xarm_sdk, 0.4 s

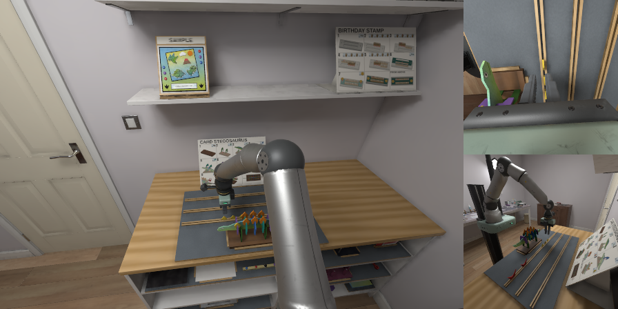R 585 105 923, -1 0 -100, 100 0 -1, 15. Base. Camera 21 139 1603, 83 -10 -55, -12 -99 0
arm.set_servo_cartesian([584.6, 104.8, 922.8, -179.5, 0.0, 89.9])
arm.set_gripper_position(117)
base.move(0.0, 0.0, 0.0)

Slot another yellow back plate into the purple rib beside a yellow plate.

arm.set_servo_cartesian([590.7, 107.4, 889.4, -180.0, -0.1, 89.9])
base.move(0.0, -0.1, 0.0)
